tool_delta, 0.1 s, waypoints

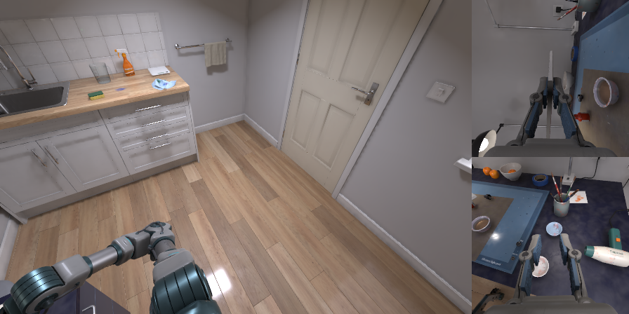R -548 603 2, -61 50 -62, -71 1 70, 30. L -376 638 -280, -98 0 -18, 0 100 0, 7. Base. Head -120 41. Camera 1575, 0 66 75, 100 0 0

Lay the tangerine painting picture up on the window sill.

R500500500 L500499499501501500493 B500500500 E501500
